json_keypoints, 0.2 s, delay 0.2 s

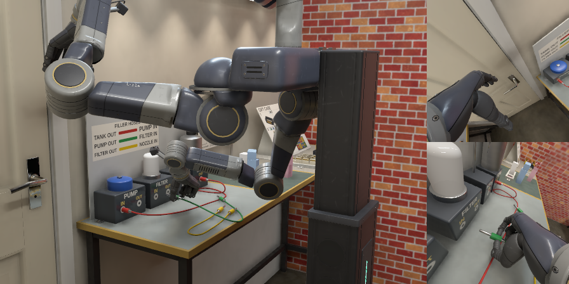R 524 -219 40, 32 1 -95, 1 -100 0, 3, tips 18 34 106, 20 58 108, 6 45 63, -10 43 56, -22 41 51. L 521 205 477, 0 0 -100, -100 0 0, 96, tips 15 12 123, 21 -106 124, 4 -106 125, -13 -107 122, -28 -104 102. Base. Camera -429 1026 534, 54 -82 -18, -84 -55 1
{"right": {"points": [485.7, -219.6, 153.3, 523.5, -207.7, 39.5, 523.8, -230.2, 39.5], "thumb": [18.0, 33.7, 106.0], "index": [19.5, 57.6, 108.2], "middle": [6.5, 44.7, 62.6], "ring": [-10.1, 42.7, 56.1], "little": [-21.9, 41.3, 51.4]}, "left": {"points": [521.3, 205.2, 597.3, 463.1, 205.3, 477.4, 579.1, 205.3, 477.2], "thumb": [15.1, 12.0, 123.1], "index": [21.1, -105.6, 124.2], "middle": [4.0, -106.2, 125.3], "ring": [-12.5, -106.9, 121.5], "little": [-28.1, -104.4, 102.2]}, "base": [0.0, 0.0, 0.000]}

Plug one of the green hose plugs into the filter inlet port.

{"right": {"points": [511.1, -214.7, 142.3, 549.0, -204.8, 28.4, 548.9, -224.8, 28.4], "thumb": [19.0, 39.7, 103.0], "index": [20.5, 48.7, 103.2], "middle": [6.4, 44.8, 62.5], "ring": [-10.3, 43.0, 55.8], "little": [-21.9, 42.3, 50.4]}, "base": [0.2, 0.1, 0.000]}
